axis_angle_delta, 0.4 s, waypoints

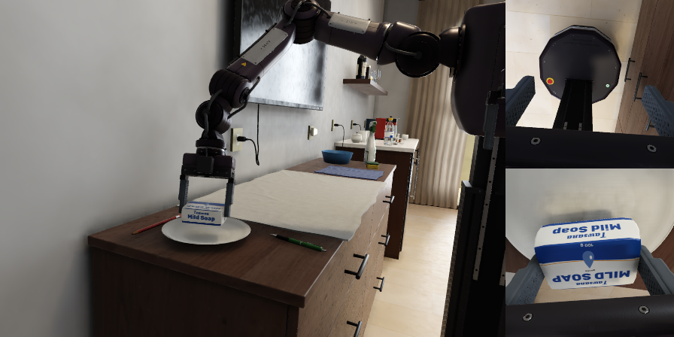R 380 -610 869, 26 9 -96, -32 95 0, 89. L 305 -38 1055, 0 0 -100, 0 -100 0, 110. Camera 1005 -196 1083, -89 -43 -16, -44 90 5

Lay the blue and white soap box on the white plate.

right position: 0.1 0.0 -2.5; gripper: 7.8
left position: 0.0 0.0 0.0; rotation: -0.62 -0.79 -0.04 0.1
